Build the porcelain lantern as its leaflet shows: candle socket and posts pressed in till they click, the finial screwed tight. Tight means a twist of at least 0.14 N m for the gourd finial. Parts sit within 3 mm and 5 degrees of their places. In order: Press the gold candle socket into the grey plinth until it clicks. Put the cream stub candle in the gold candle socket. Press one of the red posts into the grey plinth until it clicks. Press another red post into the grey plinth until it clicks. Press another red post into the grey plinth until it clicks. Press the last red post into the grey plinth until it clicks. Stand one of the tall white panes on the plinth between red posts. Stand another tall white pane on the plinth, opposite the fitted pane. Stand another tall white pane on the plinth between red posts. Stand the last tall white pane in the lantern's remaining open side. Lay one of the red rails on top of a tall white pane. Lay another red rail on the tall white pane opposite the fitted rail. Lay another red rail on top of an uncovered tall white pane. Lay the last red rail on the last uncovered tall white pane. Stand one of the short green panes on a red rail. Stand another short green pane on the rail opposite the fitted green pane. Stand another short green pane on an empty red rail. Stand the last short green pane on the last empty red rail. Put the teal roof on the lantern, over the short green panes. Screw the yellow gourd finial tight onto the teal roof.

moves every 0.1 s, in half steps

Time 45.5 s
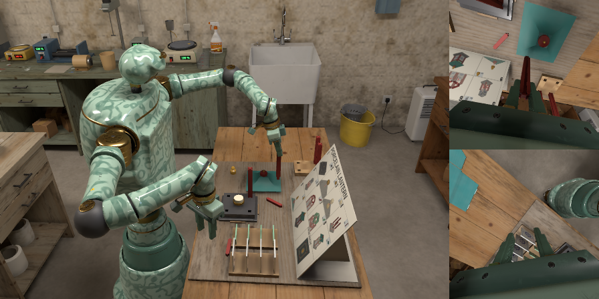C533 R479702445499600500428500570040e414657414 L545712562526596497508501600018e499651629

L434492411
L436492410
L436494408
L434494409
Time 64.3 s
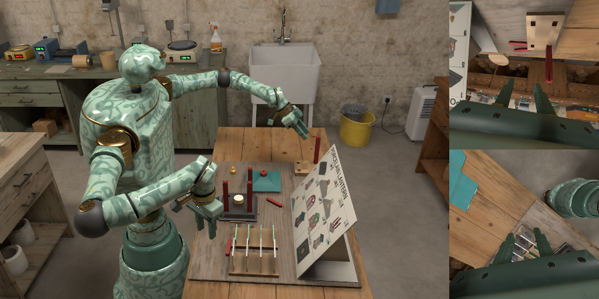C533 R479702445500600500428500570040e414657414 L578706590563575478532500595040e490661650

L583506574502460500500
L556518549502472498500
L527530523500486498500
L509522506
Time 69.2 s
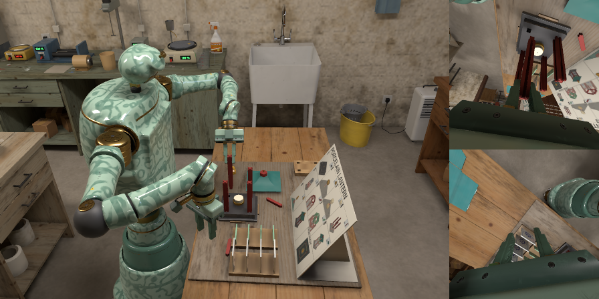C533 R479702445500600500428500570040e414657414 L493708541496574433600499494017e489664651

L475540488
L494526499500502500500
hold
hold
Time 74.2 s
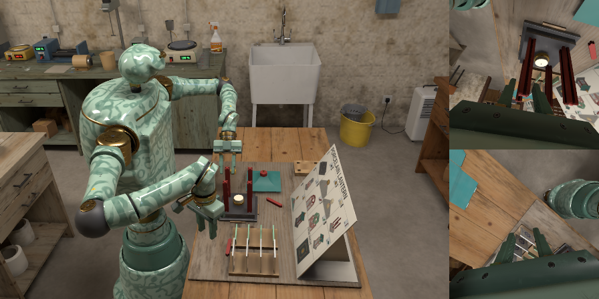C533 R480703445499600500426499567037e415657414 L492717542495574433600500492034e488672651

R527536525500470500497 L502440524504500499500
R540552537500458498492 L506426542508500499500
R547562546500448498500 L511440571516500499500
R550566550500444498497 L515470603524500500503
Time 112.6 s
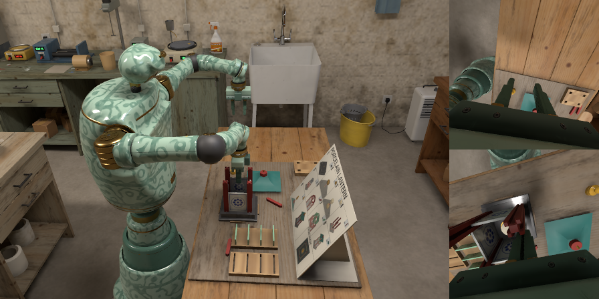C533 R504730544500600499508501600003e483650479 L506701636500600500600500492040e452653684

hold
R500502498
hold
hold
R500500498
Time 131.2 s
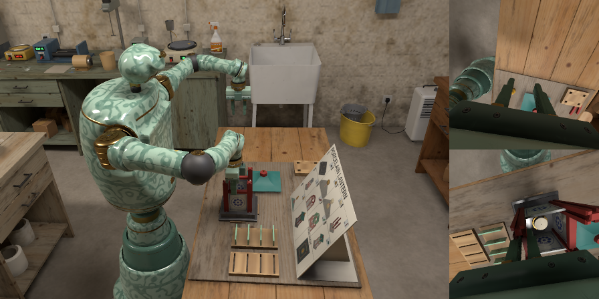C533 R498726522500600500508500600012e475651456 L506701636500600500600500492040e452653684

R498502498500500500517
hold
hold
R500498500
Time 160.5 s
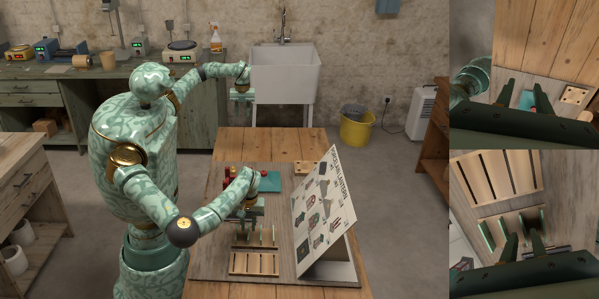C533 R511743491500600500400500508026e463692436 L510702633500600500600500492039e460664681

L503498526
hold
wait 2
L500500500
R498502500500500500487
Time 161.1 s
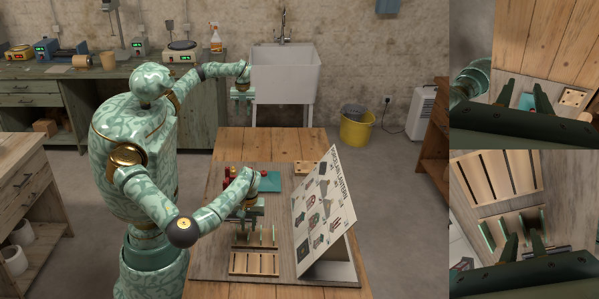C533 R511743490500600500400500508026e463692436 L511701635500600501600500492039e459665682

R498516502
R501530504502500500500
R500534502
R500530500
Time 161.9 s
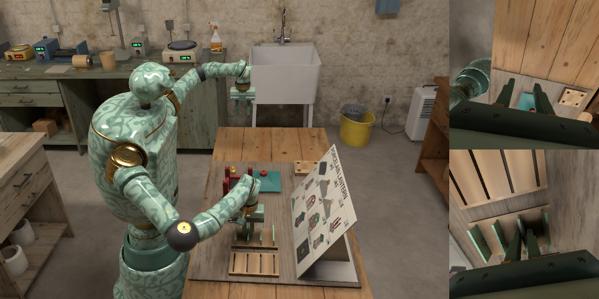C533 R511751491500600501400500508013e462696437 L511701635500600501600500492039e459665682

hold
hold
hold
hold
hold
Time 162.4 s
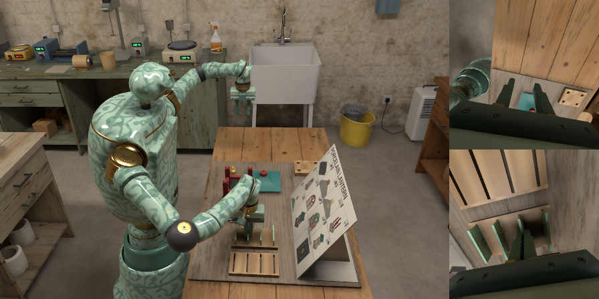C533 R511751491500600501400500508003e462696437 L511702635500600501600500492039e459665682

R498480500
R498458500
R498432500
R500414500e511454496
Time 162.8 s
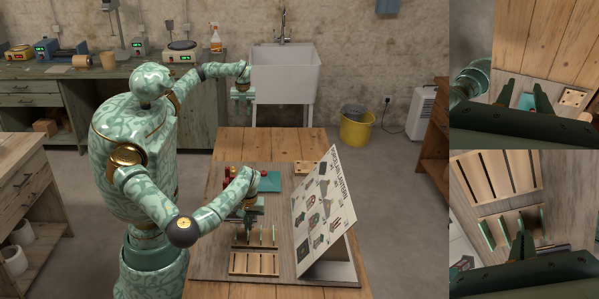C533 R511740491500600501400500508003e463691436 L511701635500600501600500492039e459665682

R500396500
R500386502
R500384512
R501390528
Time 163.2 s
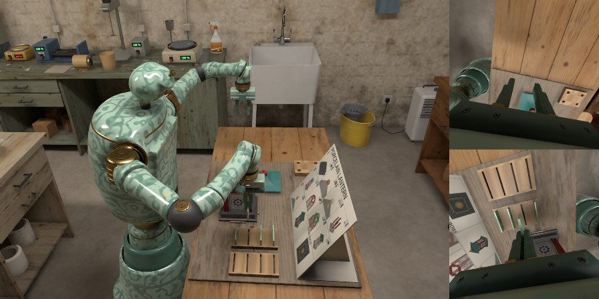C533 R511716493500600500400500508003e466676436 L511701635500600501600500492039e459665682

R504404554
R505422580
R507448602
R509472612e550474582
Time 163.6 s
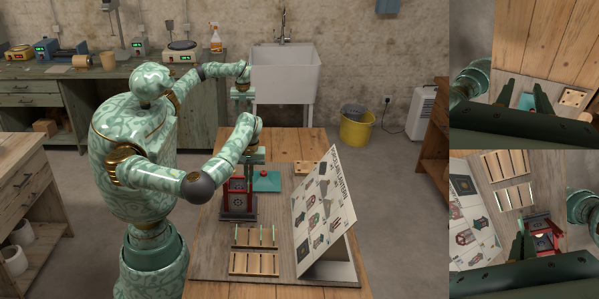C533 R512702511499600500400499508003e475662448 L511702635500600501600500492039e459665682

R509484612e547484589
R508490606e539488586
R504506575e526502562
R501520540
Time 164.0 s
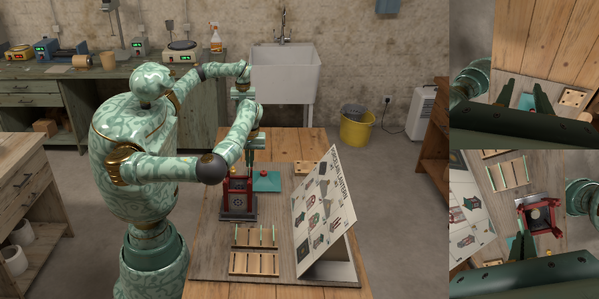C533 R514702531499600499400499508003e483659465 L511702635500600501600500492039e459665682

R501518516
hold
hold
hold
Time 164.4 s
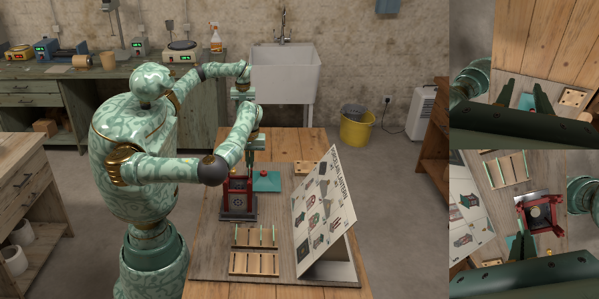C533 R514703532500600500400500508003e484661467 L511701635500600501600500492039e459665682

hold
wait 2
R498508500
R498518500
R500520500
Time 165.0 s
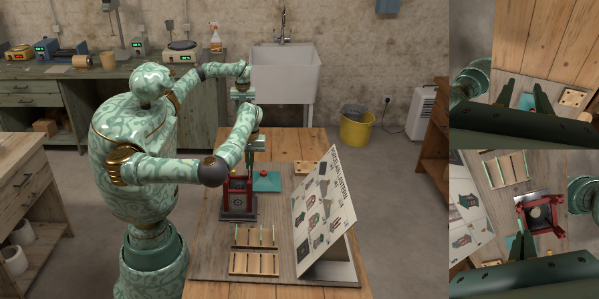C533 R514705532500600500400500508003e484663467 L511702635500600501600500492039e459665682

R500516500
R498512500
R498510498
hold
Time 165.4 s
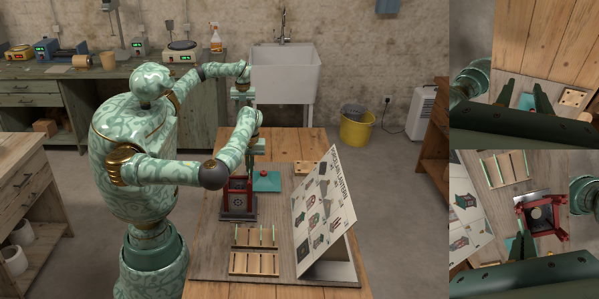C533 R514708532500600500400500508003e484665466 L511702635500600501600500492039e459665682

hold
hold
R498514500
R498530500
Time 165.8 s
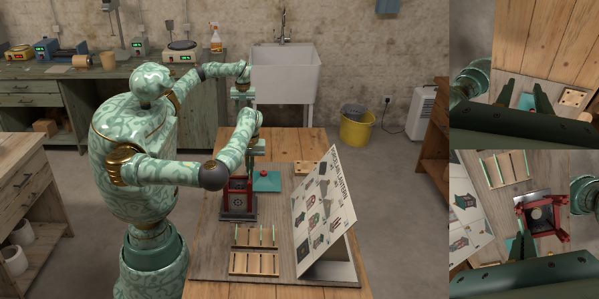C533 R514710532500600500400500508003e484666466 L511701635500600501600500492039e459665682

R500536500
R500530500
R498522500
R498516500
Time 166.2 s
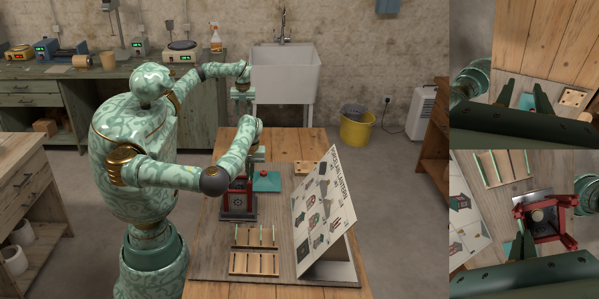C533 R514717532499600500400499508003e485671466 L511702635500600501600500492039e459665682

hold
hold
hold
R498500498500500500519
hold
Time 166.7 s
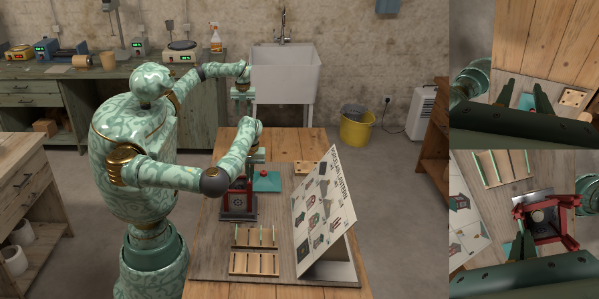C533 R514718532500600500400500508005e485671466 L511702635500600501600500492039e459665682

hold
hold
R500486500
R500466500
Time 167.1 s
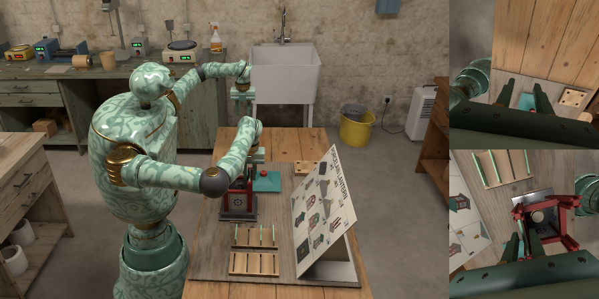C533 R514717532500600500400499508022e485671466 L511702635500600501600500492039e459665682

R494450489
R485442466e486464470
R478460437e475480444
R469498410e463504420
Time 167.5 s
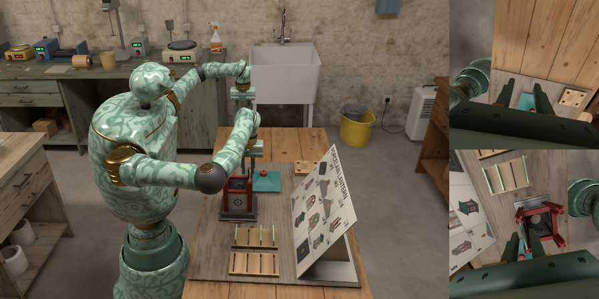C533 R512707527500600500400500508022e482664459 L511702635500600501600500492039e459665682

R464526397498500500503e452524409
R462534393
R463540399
R466550407
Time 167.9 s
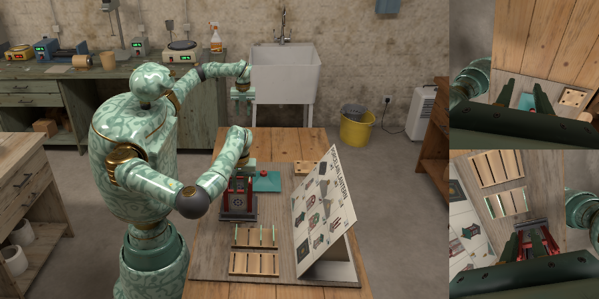C533 R504713502501600500400501508025e469670439 L511701635500600501600500492039e459665682

R474564428
R483576454
R492584477
R496586491e483564497
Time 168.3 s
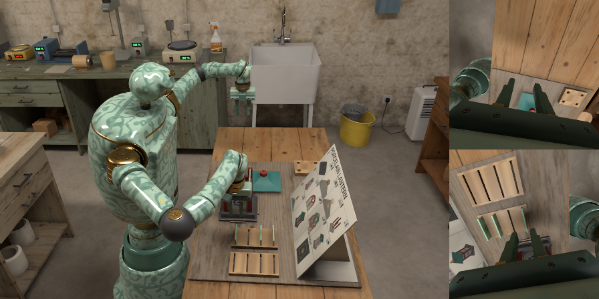C533 R500727492500600500400500508025e460682431 L511701635500600501600500492039e459665682

R498578498
R498560500
R498538500
hold
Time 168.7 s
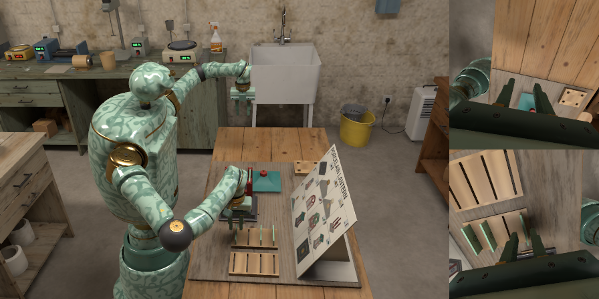C533 R500743491500600500400500508025e458691432 L511701635500600501600500492039e459665682

R498502500
hold
R500500500500498500500
hold
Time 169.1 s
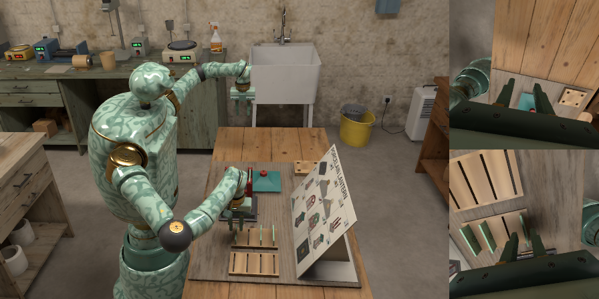C533 R500743491500600500400500507025e458691432 L511701635500600501600500492039e459665682

hold
hold
R498514502500500500488
R498528502
R498532502
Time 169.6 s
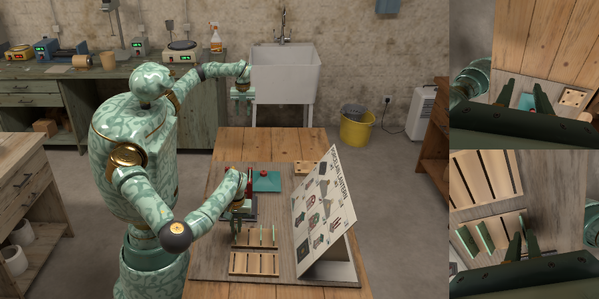C533 R500747491500600500400500507013e458693432 L511702635500600501600500492039e459665682

R498528500
R498518500
hold
hold
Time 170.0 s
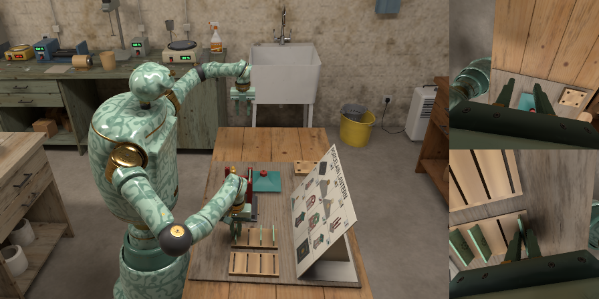C533 R499751492499600500400500507013e457696433 L511701635500600501600500492039e459665682

R500498500500500500487
hold
hold
hold
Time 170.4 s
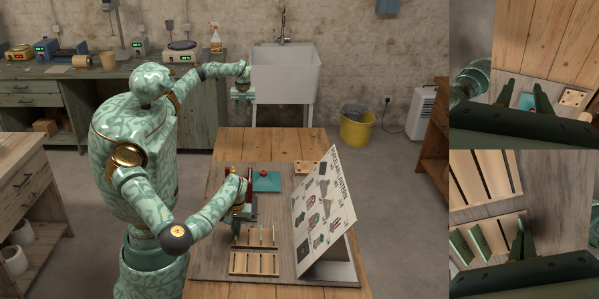C533 R500751492499600500400499507003e458696433 L511701635500600501600500492039e459665682

hold
hold
R500480498
R500456498
R498430500
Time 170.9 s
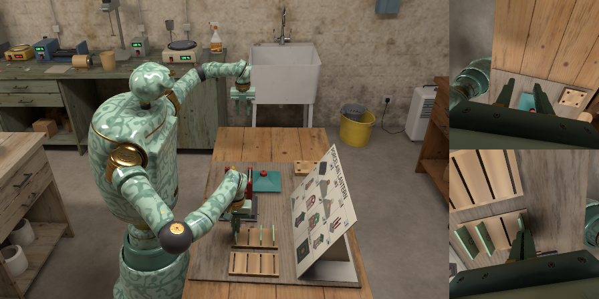C533 R500744491500600500400500507003e458693432 L511701635500600501600500492039e459665682

R498412500
R498396500
R499384504
R497382515
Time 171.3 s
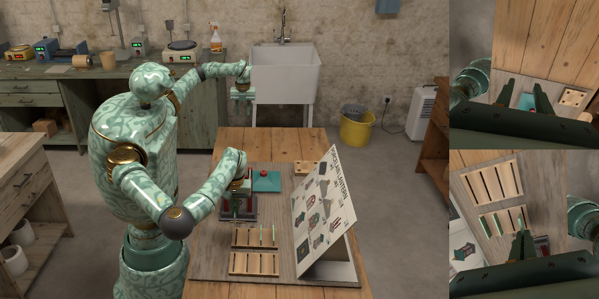C533 R499721492500600500400500507003e461678431 L511701635500600501600500492039e459665682

R494388532
R487406561
R484426586502500500500e547442554
R481452603e554456571
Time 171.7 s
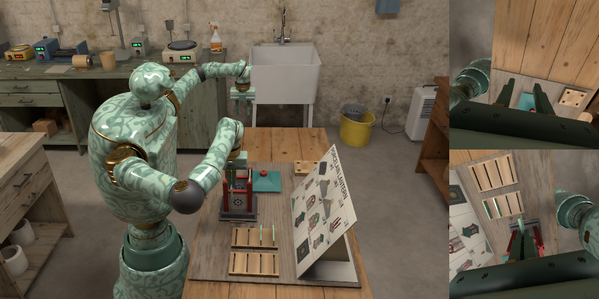C533 R497703507500600500400500507003e468662439 L511702635500600501600501492039e459665682

R478474612e556466583
R477484614502502500500
R478492608
R484506576
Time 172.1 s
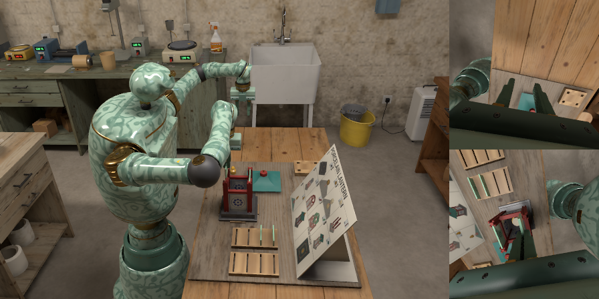C533 R492700530500600499400500508003e479655457 L511702635500600501600500492039e459665682

R490520545
R495516517
R499506504
hold
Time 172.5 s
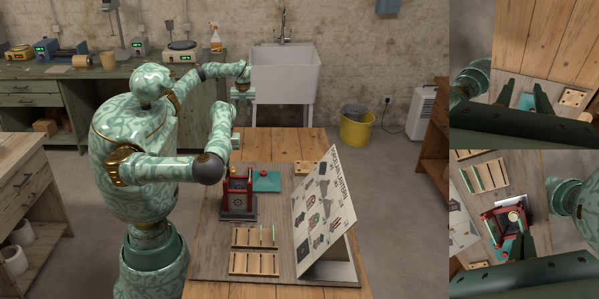C533 R491703534500600500400500508003e481656462 L511701635500600501600500492039e459665682

hold
hold
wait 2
R498508500
R498518500
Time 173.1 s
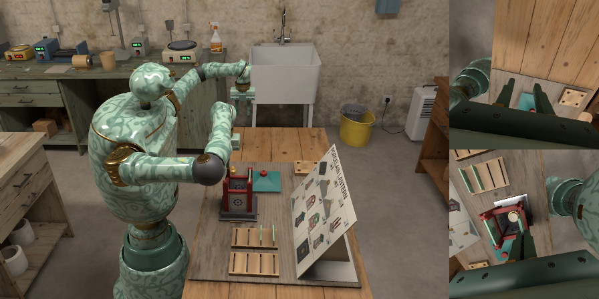C533 R491704534500600500400500508003e482657462 L511701635500600501600500492039e459665682

R500520498
R500518498
R498514500
R498510500
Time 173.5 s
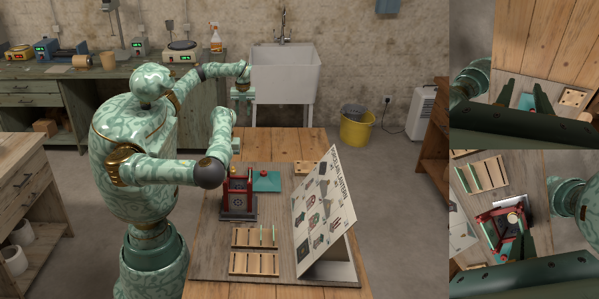C533 R491708533500600500400500508003e482660462 L511702635500600501600500492039e459665682

hold
R500502500
hold
hold
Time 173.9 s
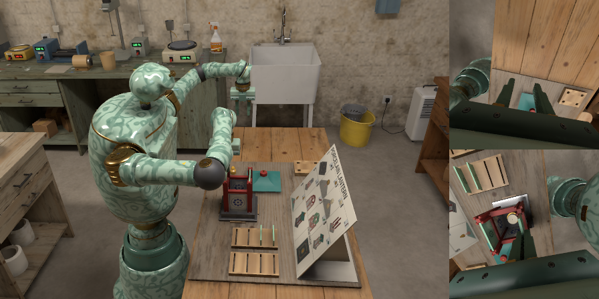C533 R491709533500600500400500508003e482661461 L511702635500600501600500492039e459665682

R498514500
R498530500e504530499
R500534498e504536499
R500530498
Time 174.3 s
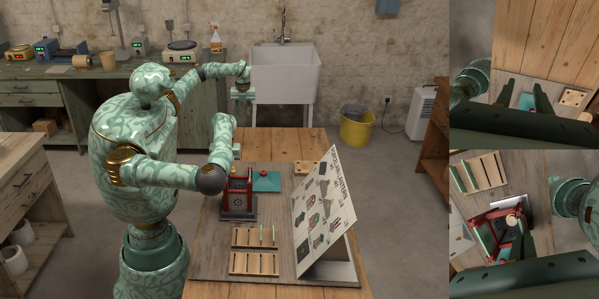C533 R491715533500600500400500508003e483666461 L511702635500600501600500492039e459665682

R498522500
R498514500
hold
hold
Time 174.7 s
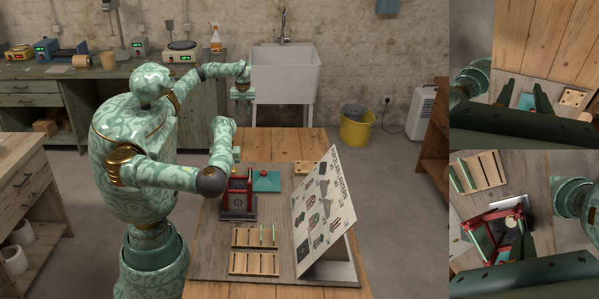C533 R491717533500600500400500508003e483668461 L511701635500600501600500492039e459665682

R500502500500500500519
hold
hold
hold
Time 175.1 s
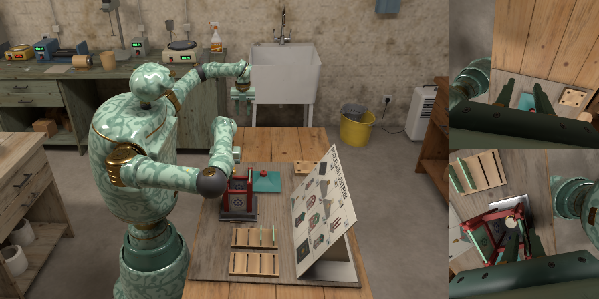C533 R491718533500600500400500508022e483668461 L511702635500600501600500492039e459665682

R498496500
R498478500
R501456496
R513442481
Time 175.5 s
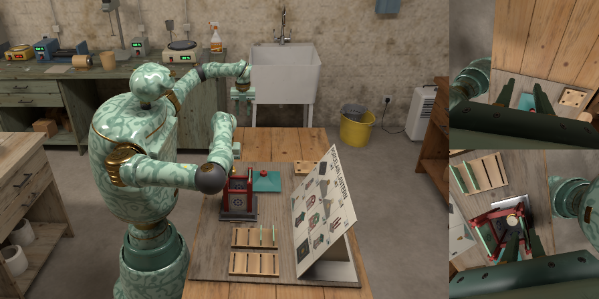C533 R492711533500600500400500508022e483664461 L511702635500600501600500492039e459665682

R526444463
R543474437
R556508418500500500503
R560526409e473546444
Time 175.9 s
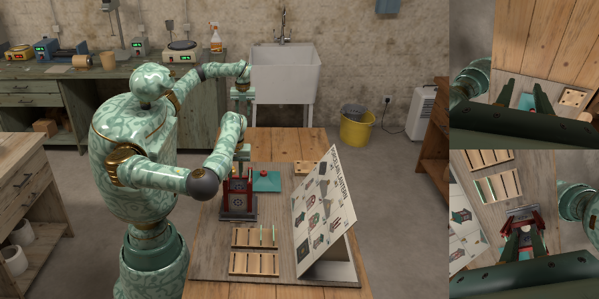C533 R502708518500600501400500508025e478663452 L511702635500600501600500492039e459665682

R562528409498500500500
R563528411
R563532411
R556542418
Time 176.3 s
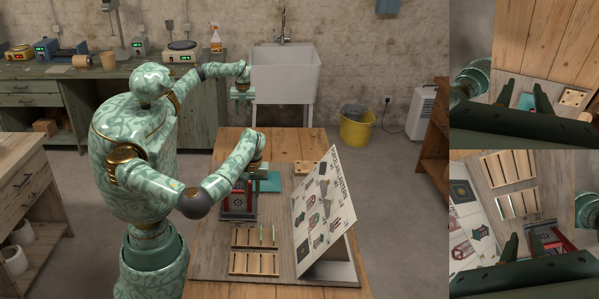C533 R516714499500600500400500508025e473671443 L511702635500600501600500492039e459665682

R548554428
R532568453
R518580474
R508584490e493564503
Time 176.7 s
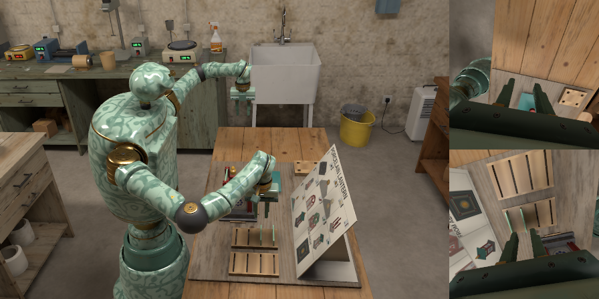C533 R522728490499600500400499508025e470682441 L511701635500600501600500492039e459665682

R502584498
R498568500
R498548500
R498526502
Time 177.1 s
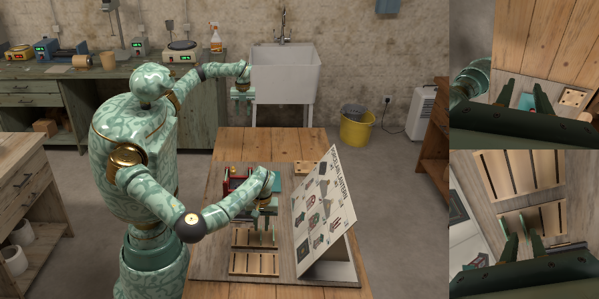C533 R522743490500600500400500508025e468693441 L511701635500600501600500492039e459665682

R498508502500500500500
hold
hold
hold
R498514500500500500488
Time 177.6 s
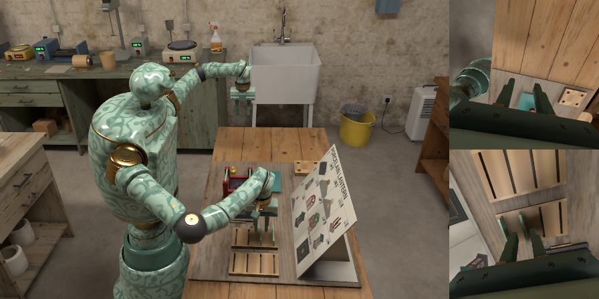C533 R522744490500600500400500508024e468693442 L511701635500600501600500492039e459665682

R498530500
R498534500
R500528500
R500516500
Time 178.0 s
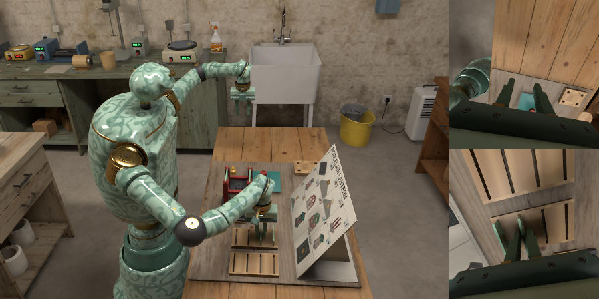C533 R522750490500600500400500508013e467697442 L511702635500600501600500492039e459665682

hold
R498500500
R498500500500500500487
hold
hold
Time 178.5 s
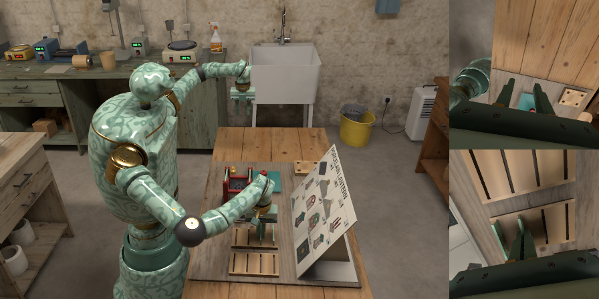C533 R522751490500600500400500508003e467697443 L511701635500600501600500492039e459665682

hold
hold
hold
R500480500
R500460500
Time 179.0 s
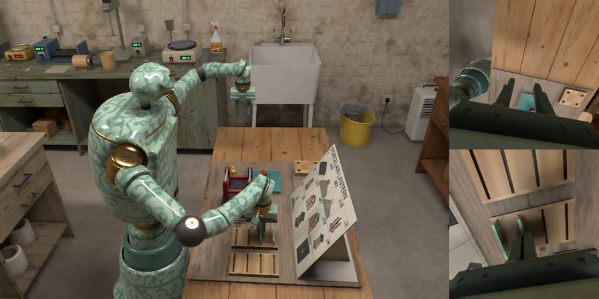C533 R522750490500600500400500508003e467697442 L511702635500600501600500492039e459665682

R498436500
R498420500
R500404500
R498392502
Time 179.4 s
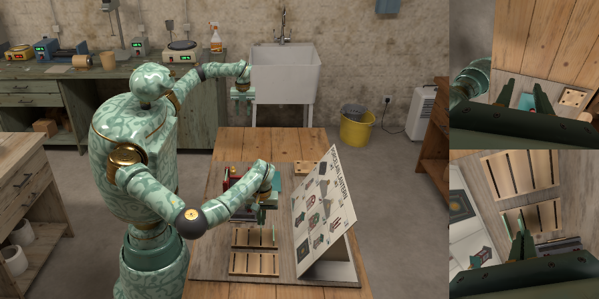C533 R522733490500600500400500508003e469686441 L511702635500600501600500492039e459665682

R494388511
R490392522
R487412539500512500500
R483434550500528500500
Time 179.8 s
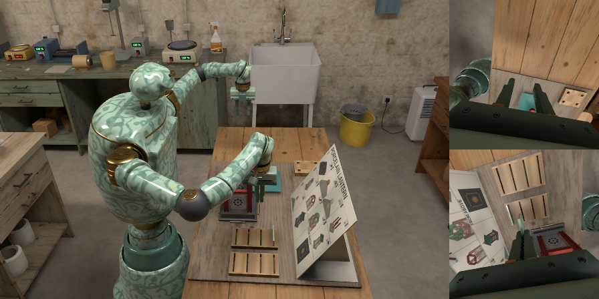C533 R520711495500600500401500511003e472670442 L511701635500600501600500492039e459665682

R481454552500544500500
R481468552500556500500e513458526
R480478555502562500500
R479484559502562500500
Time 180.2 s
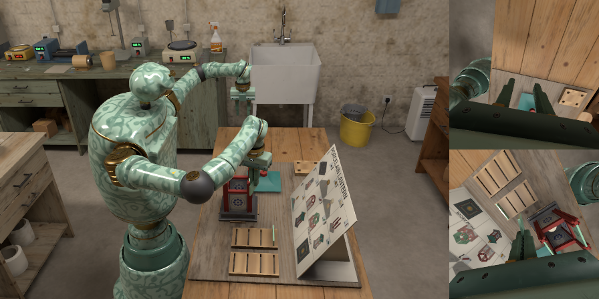C533 R517704505500600499410500543003e475660448 L511701635500600501600500492039e459665682

R477486563500562502500
R476490568500562502500
R475492572502562500500
R473492574502564498500
